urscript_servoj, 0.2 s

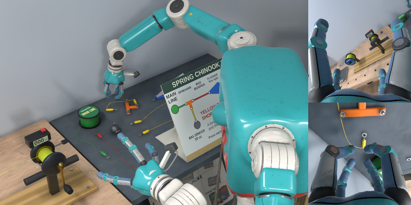R joints 80 71 -107 75 103 -51 -35, 528 -491 77, 15 -4 -99, 62 78 6, 27, tips 0 -20 123, 20 0 123, 0 20 123, -20 0 123. L joints 6 56 33 130 -75 56 -102, 394 323 431, 66 -75 -7, -74 -67 5, 126, tips 0 73 123, 73 0 123, 0 -73 123, -73 0 123. Torso joints 530. Base. Camera 278 1261 1258, 4 -82 -57, -100 -3 -3
servoj([1.3974, 1.2327, -1.8648, 1.3095, 1.8051, -0.8951, -0.6043]) # right
rq_move(201) # right
set_thumb([0.000, -0.020, 0.123]) # right
set_index([0.020, 0.000, 0.123]) # right
set_middle([0.000, 0.020, 0.123]) # right
set_ring([-0.020, 0.000, 0.123]) # right
servoj([0.1040, 0.9785, 0.5726, 2.2663, -1.3037, 0.9773, -1.7847]) # left
rq_move(0) # left
set_thumb([0.000, 0.073, 0.123]) # left
set_index([0.073, 0.000, 0.123]) # left
set_middle([0.000, -0.073, 0.123]) # left
set_ring([-0.073, 0.000, 0.123]) # left
set_torso([0.530])
set_base([0.000, 0.000, 0.0000])

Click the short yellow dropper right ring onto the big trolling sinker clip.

servoj([1.3122, 1.0723, -1.7718, 0.9646, 2.0214, -1.0709, -0.8489]) # right
servoj([0.1047, 0.9778, 0.5720, 2.2647, -1.3023, 0.9778, -1.7870]) # left
set_base([0.000, 0.000, -0.0002])
